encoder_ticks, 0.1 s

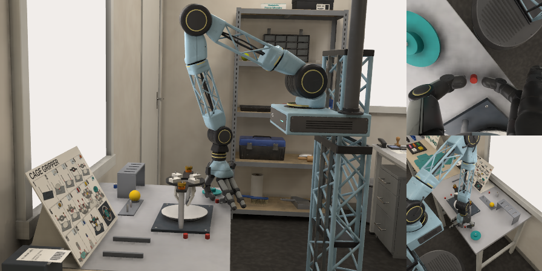R joints -9 59 -9 141 -20 -22 -108, 397 -3 8, 1 -1 -100, -66 76 -1, 30, tips 0 -28 158, 30 119 162, 0 25 160, -30 125 157. Torso joints 651. Base. Camera 515 1873 574, -3 -99 -15, -100 2 3
1941,2723,1949,3652,1825,1802,823,30,0,-28,158,30,119,162,0,25,160,-30,125,157,651,0,0,2048

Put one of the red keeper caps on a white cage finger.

1939,2731,1947,3649,1824,1796,825,30,0,-28,158,30,124,158,0,25,160,-30,124,157,650,0,0,2048
